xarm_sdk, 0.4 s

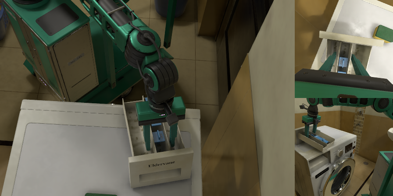R 352 814 920, 15 25 -96, 85 -53 0, 62. Camera 699 1074 1986, -35 -33 -88, -74 67 4
arm.set_servo_cartesian([352.0, 813.9, 919.8, -179.7, -17.1, 58.2])
arm.set_gripper_position(412)

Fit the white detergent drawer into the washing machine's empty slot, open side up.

arm.set_servo_cartesian([352.2, 813.6, 920.0, -179.6, -17.1, 58.2])
arm.set_gripper_position(25)
